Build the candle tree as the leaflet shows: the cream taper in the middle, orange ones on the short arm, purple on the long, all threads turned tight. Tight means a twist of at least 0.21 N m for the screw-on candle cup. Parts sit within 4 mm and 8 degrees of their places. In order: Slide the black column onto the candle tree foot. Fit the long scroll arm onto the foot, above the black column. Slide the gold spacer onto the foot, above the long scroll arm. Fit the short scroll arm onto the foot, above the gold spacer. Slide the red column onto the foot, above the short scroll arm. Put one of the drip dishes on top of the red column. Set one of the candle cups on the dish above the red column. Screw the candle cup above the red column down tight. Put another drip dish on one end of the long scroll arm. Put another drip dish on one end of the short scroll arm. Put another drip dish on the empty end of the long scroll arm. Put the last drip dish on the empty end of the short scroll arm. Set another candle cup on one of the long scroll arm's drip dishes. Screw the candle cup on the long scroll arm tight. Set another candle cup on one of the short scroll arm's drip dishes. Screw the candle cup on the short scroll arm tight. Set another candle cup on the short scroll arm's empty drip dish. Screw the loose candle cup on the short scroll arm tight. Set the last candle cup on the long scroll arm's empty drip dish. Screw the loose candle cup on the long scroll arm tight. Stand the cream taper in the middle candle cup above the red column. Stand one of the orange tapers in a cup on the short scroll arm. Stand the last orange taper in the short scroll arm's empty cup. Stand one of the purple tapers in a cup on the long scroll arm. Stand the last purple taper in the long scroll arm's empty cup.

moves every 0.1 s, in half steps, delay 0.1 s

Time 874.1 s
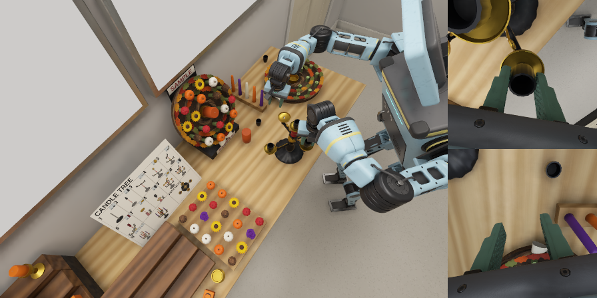C562 R540738429500600500408500540044e592692486 L566724366500600500598500478030e596668294

L500500500500600500500
L500500500500608500500
L500500500500610500500e499510496
L500500500499610498500
L500500500499610498500
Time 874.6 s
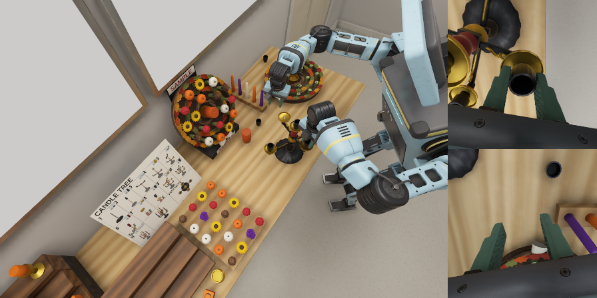C562 R540738429500600500408500540044e592692486 L566724366499600500546500411030e595671294

L500500500500610500500
L500500500500610500500
L500500500500610500500
L500500500500610500500e497508503
L500500500499610498500
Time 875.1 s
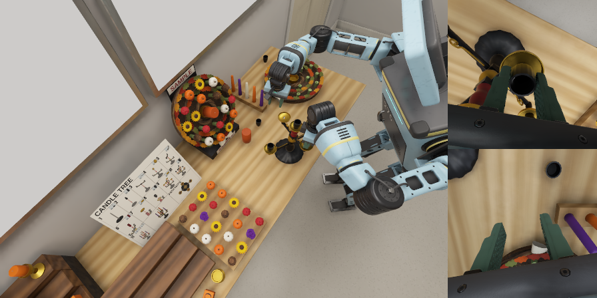C562 R540738429500600500408500540044e592692486 L566724366499600500438500422030e594676293

L500500500499610498500
L500500500500610500500
L500500500500610500500
L500500500500610500500e498508501
L500500500500610500500
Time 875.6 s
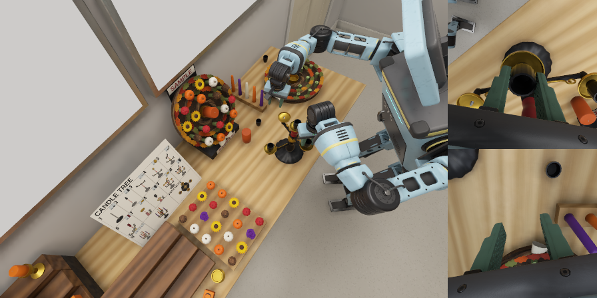C562 R540738429500600500408500540044e592692486 L566724366500600500400500505030e593679294

L500500500500610500500
L500500500500610500500
L500500500500610500500e499502503
L500500500499610498500
L500500500499610498500
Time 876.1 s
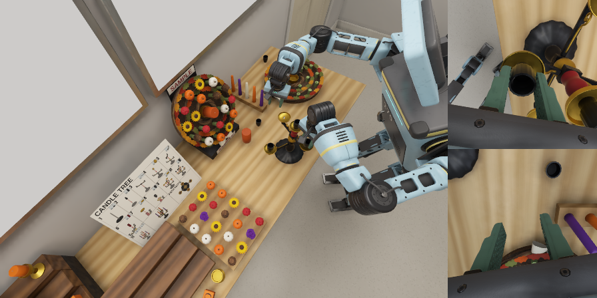C562 R540738429500600500408500540044e592692486 L566724366499600500454500589030e593681294

L500500500500610500500
L500500500500486500500
hold
hold
hold
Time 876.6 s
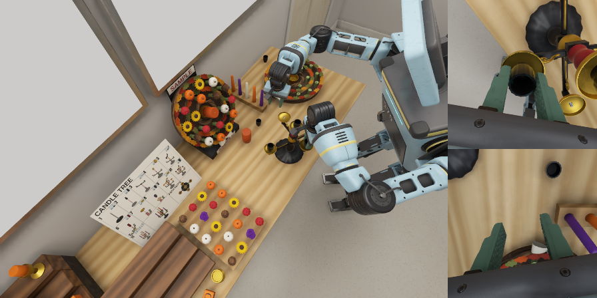C562 R540738429500600500408500540044e592692486 L566724366500600500489500599030e592683294

hold
L500500500500500500515
hold
hold
hold
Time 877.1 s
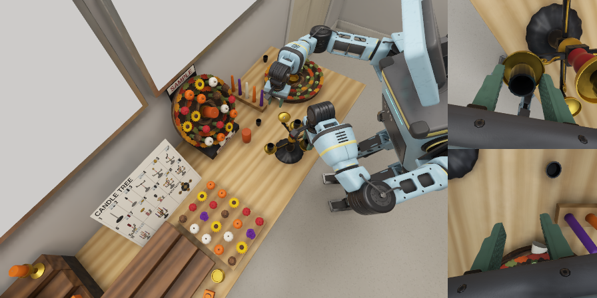C562 R540738429500600500408500540044e592692486 L566724366500600500486500599044e592683294

R498502501 L500498500
R489514500 L500484500
R476530499 L499466498
R454556498 L496462480
R435580498 L493470455
R433586498 L489480423e530478439
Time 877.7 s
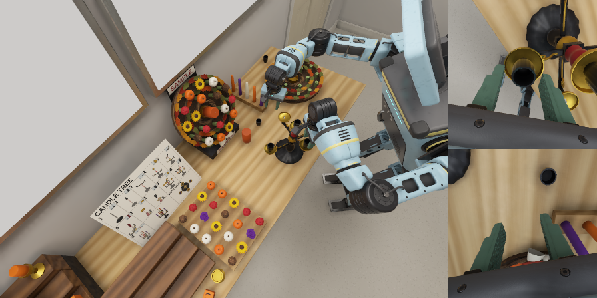C562 R535745429500600500408500540044e591695482 L566718364500600500487500599044e593680293

R439574498 L487488394e544472421
R457552500 L487492378e549490417
R474532499 L486494377e552506420
R487516501 L484496377
R496504500 L484494377
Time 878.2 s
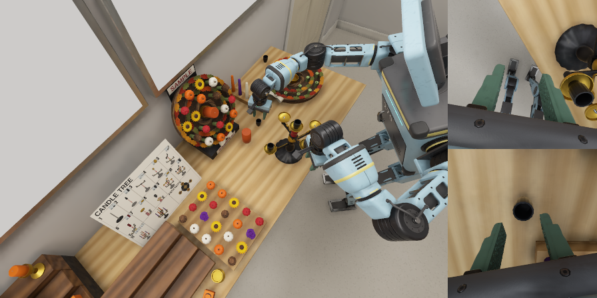C562 R521762428501600500408501540044e587702469 L562715336500600501487499599044e605677273

L484498375
L484498377
L486500387
L488500404e532498472
L490500431
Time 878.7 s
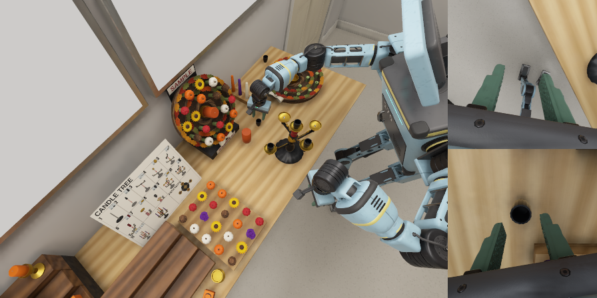C562 R521763428500600500408500540044e587702468 L558714302500600501487499599044e618681258

L493500460
L497500482
hold
hold
hold
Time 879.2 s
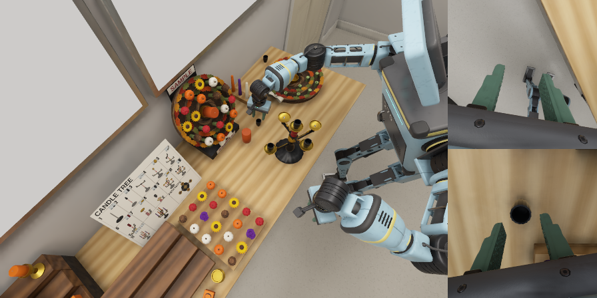C562 R521763428500600500408500540044e587702468 L557714291500600500487500599044e622681255

R499514498
R500530496
R500544496
R499546498
R499540498
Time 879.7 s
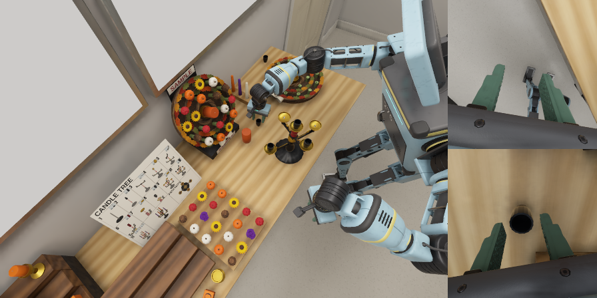C562 R521770428500600500408500540044e587705467 L557714291499600500487500599044e622681255

R500526500
hold
R501504502
R500500500500500500460
R500500500500500500460
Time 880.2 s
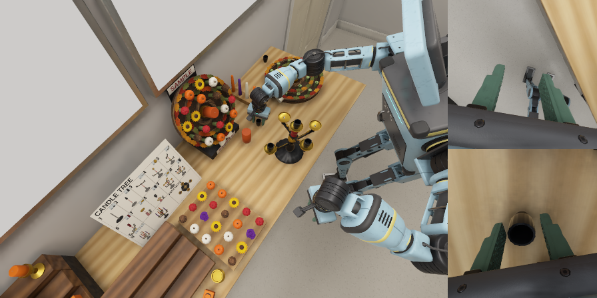C562 R521775428500600500408500540036e587708466 L557714292499600500487500599044e622680255

R500500500500500500464
hold
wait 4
R500482500500498500500
R501464497500494500500
R503452490500480500500 L500500500
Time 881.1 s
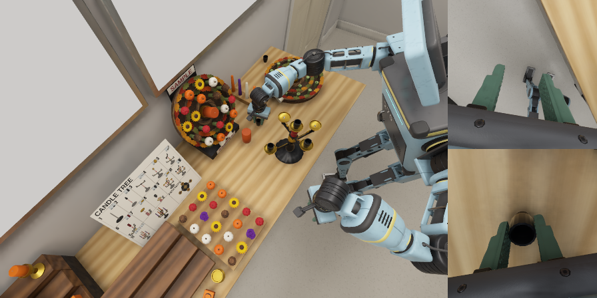C562 R521774428500600500408500539030e587708466 L557714292500600500487500599044e622681255

R505446481500460500500
R506434472500440500500
R510426466500426500500
R511422463500420500500
R510420464500418500500
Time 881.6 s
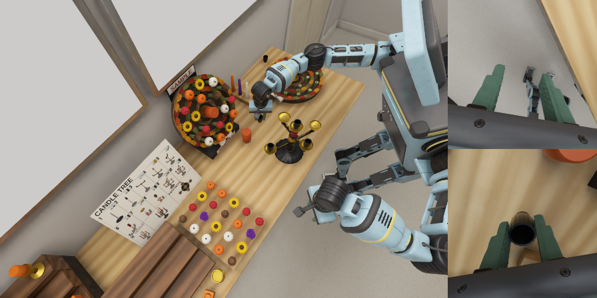C562 R522757422500600500400500496030e586699466 L557714292499600500487500599044e622681255

R510422464500418500500
R510422464500418500500
R512424465500418500500
R516426468500418500500
R521434472500418500500
